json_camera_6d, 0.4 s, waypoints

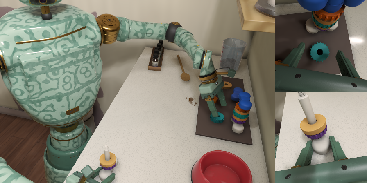R -102 261 755, 43 -12 89, 88 27 -39, 39. L 323 66 948, 39 89 25, -61 45 -65, 75. Base. Camera 667, 0 -82 -58
{"right": {"position": [-0.102, 0.261, 0.755], "rotation": [0.199, -0.954, -0.224, 0.880, 0.274, -0.387], "gripper": 0.039}, "left": {"position": [0.323, 0.066, 0.948], "rotation": [0.692, -0.096, -0.716, -0.610, 0.452, -0.650], "gripper": 0.075}, "base": [0.000, 0.000, 0.000]}

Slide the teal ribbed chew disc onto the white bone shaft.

{"right": {"position": [-0.103, 0.261, 0.754], "rotation": [0.199, -0.954, -0.224, 0.880, 0.274, -0.387], "gripper": 0.000}, "left": {"position": [0.323, 0.099, 0.970], "rotation": [0.692, -0.098, -0.715, -0.610, 0.449, -0.652], "gripper": 0.075}, "base": [0.000, 0.000, 0.000]}
